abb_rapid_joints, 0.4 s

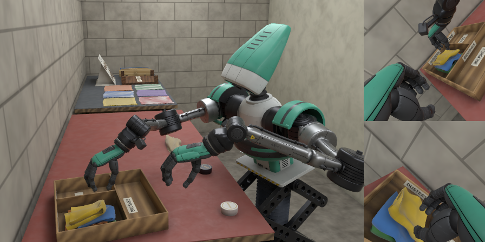R joints 93 5 -65 60 31 -79 56, 725 11 123, 14 -1 -99, 98 -12 14, 29, tips 15 25 125, 21 69 125, 4 69 125, -13 70 122, -28 71 109. L joints 88 72 -55 107 94 -58 -5, 576 243 205, 22 -15 -96, -76 59 -26, 30, tips 15 -25 125, 21 -69 126, 4 -69 126, -13 -70 122, -28 -72 109. Torso joints 159. Base. Camera 1017 1040 641, -47 -84 -28, -87 49 0
T_ROB_R: MoveAbsJ [93.1,4.7,-64.6,60.4,30.9,-79.3,56.0], vmax, fine, tool0;
T_ROB_R: g_MoveTo 29.4;
T_ROB_R: Set_thumb [14.7,24.7,124.6];
T_ROB_R: Set_index [20.8,68.8,125.2];
T_ROB_R: Set_middle [4.1,69.3,125.4];
T_ROB_R: Set_ring [-12.7,70.1,121.8];
T_ROB_R: Set_little [-27.9,71.3,109.2];
T_ROB_L: MoveAbsJ [87.7,71.9,-55.0,106.8,94.4,-58.2,-5.1], vmax, fine, tool0;
T_ROB_L: g_MoveTo 29.6;
T_ROB_L: Set_thumb [14.8,-24.6,124.5];
T_ROB_L: Set_index [21.0,-69.1,125.8];
T_ROB_L: Set_middle [3.7,-69.2,125.5];
T_ROB_L: Set_ring [-12.6,-69.7,121.8];
T_ROB_L: Set_little [-27.6,-71.9,109.1];
Set_torso [158.7];
Set_base [0.0,0.0,0.0];

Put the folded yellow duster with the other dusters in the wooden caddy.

T_ROB_R: MoveAbsJ [93.4,4.6,-64.3,60.6,31.1,-79.8,55.9], vmax, fine, tool0;
T_ROB_R: g_MoveTo 29.5;
T_ROB_R: Set_thumb [14.8,25.0,124.6];
T_ROB_R: Set_index [20.8,68.5,125.2];
T_ROB_R: Set_middle [4.1,69.0,125.4];
T_ROB_R: Set_ring [-12.6,69.6,121.8];
T_ROB_L: g_MoveTo 29.9;
T_ROB_L: Set_thumb [14.8,-24.5,124.5];
T_ROB_L: Set_index [21.2,-69.6,125.9];
T_ROB_L: Set_middle [3.8,-69.3,125.6];
T_ROB_L: Set_ring [-12.6,-69.4,121.7];
T_ROB_L: Set_little [-27.6,-72.1,109.1];
Set_base [-0.1,0.0,0.0];
